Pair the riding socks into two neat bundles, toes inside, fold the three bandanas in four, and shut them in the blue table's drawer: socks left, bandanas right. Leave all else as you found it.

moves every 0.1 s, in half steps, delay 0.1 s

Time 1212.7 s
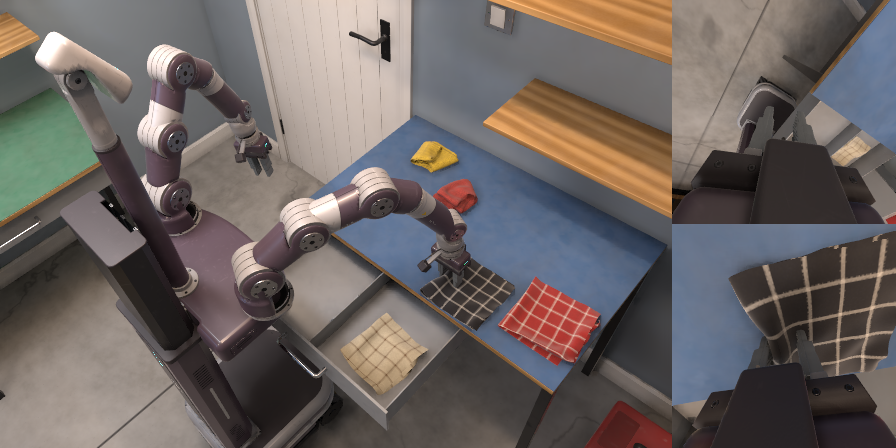C550 R549829469507600500571494429031e499722453 L417799555514599497593486466030e387683526

R503504492499500499497
R503504492499500496500
R505504493499500496495
R505506493
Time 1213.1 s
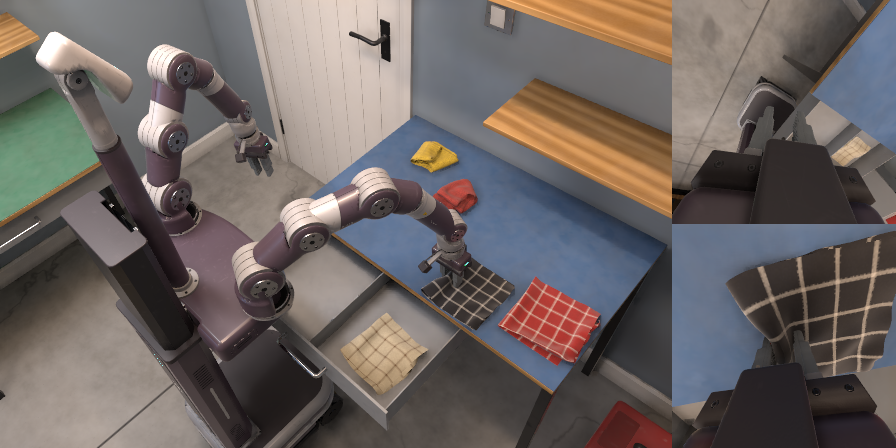C550 R549829468509600499570493429024e499721452 L417799555514599497593486466030e387683526

R503506492497500497496
R505504490
R503504492496500498495
R505504490496500498500
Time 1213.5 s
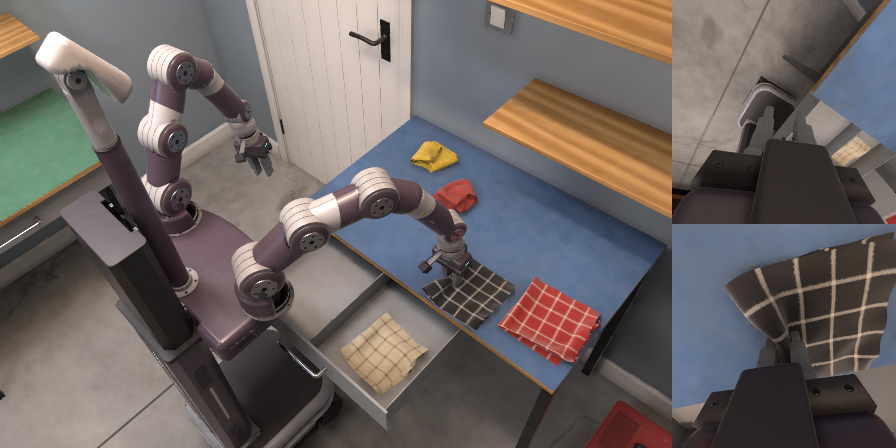C550 R550829467510599497570491429016e499721453 L417799555514599497593486466030e387683526

R503506492496500496496
R505504493495500494500
R505504493496500496496
R503504492496500496500
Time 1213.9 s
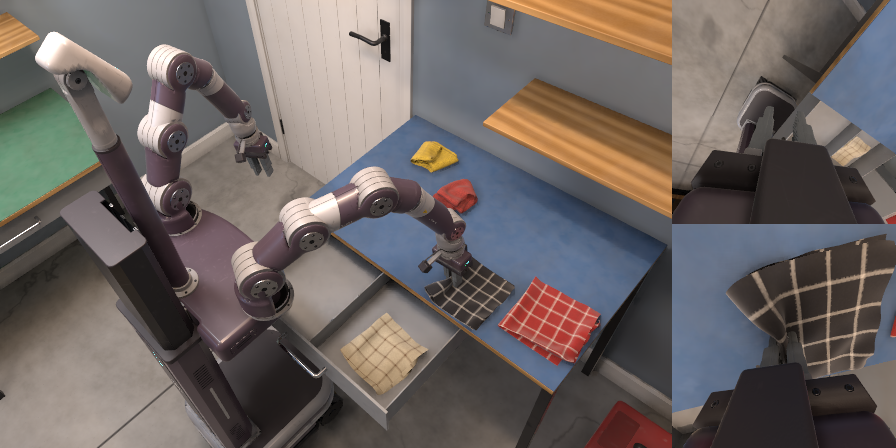C550 R551829467512599495570487430010e499721453 L417799555514599497593486466030e387683526

R503504492496500496495
R503506494497498497495
hold
R502504496
